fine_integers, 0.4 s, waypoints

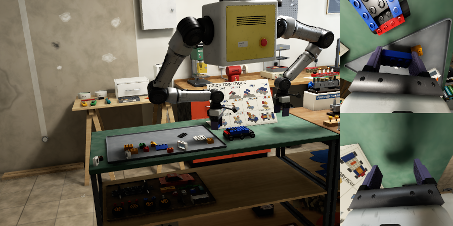R 141 -400 922, 0 0 -100, -98 19 0, 77. L 188 17 900, 0 0 -100, -67 74 0, 63. Camera -1247 892 1436, 89 -37 -26, -40 -92 -6
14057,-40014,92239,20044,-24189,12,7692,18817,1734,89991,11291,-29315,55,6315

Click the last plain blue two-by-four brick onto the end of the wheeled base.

14021,-40018,92229,20046,-24191,3,7692,15543,-11414,90817,17369,-26176,78,5332
